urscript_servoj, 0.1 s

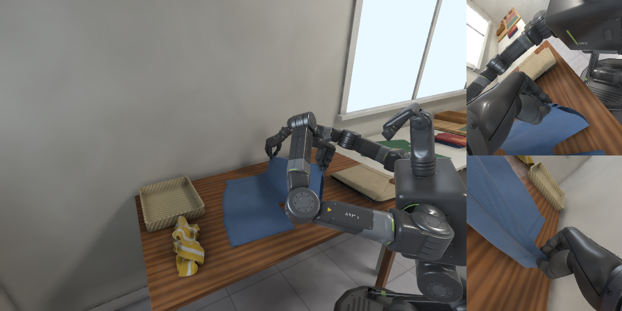R joints 107 39 -75 56 100 -66 -41, 722 -276 118, 19 -3 -98, 61 79 9, 0, tips 19 39 122, 22 53 126, 3 45 125, -12 47 121, -28 49 109. L joints 110 17 -53 90 124 -101 -37, 392 -2 248, 0 1 -100, 60 80 1, 0, tips 13 -36 123, 22 -48 125, 3 -47 126, -13 -47 121, -27 -49 110. Torso joints 129. Base. Camera 257 897 701, 48 -77 -41, -86 -51 -5
servoj([1.8700, 0.6876, -1.3088, 0.9825, 1.7483, -1.1479, -0.7104]) # right
rq_move(255) # right
set_thumb([0.019, 0.039, 0.122]) # right
set_index([0.022, 0.053, 0.126]) # right
set_middle([0.003, 0.045, 0.125]) # right
set_ring([-0.012, 0.047, 0.121]) # right
set_little([-0.028, 0.049, 0.109]) # right
servoj([1.9183, 0.2939, -0.9236, 1.5738, 2.1724, -1.7685, -0.6534]) # left
rq_move(255) # left
set_thumb([0.013, -0.036, 0.123]) # left
set_index([0.022, -0.048, 0.125]) # left
set_middle([0.003, -0.047, 0.126]) # left
set_ring([-0.013, -0.047, 0.121]) # left
set_little([-0.027, -0.049, 0.110]) # left
set_torso([0.129])
set_base([0.000, 0.000, 0.0000])

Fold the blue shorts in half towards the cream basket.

servoj([1.8710, 0.6747, -1.3115, 0.9698, 1.7459, -1.1486, -0.7120]) # right
set_thumb([0.017, 0.052, 0.117]) # right
set_index([0.020, 0.039, 0.120]) # right
set_middle([0.004, 0.040, 0.122]) # right
servoj([1.9142, 0.3006, -0.9211, 1.5700, 2.1734, -1.7723, -0.6601]) # left
set_thumb([0.021, -0.074, 0.101]) # left
set_index([0.017, -0.023, 0.112]) # left
set_middle([0.005, -0.035, 0.118]) # left
set_ring([-0.012, -0.047, 0.122]) # left
set_base([0.024, 0.029, -0.0019])
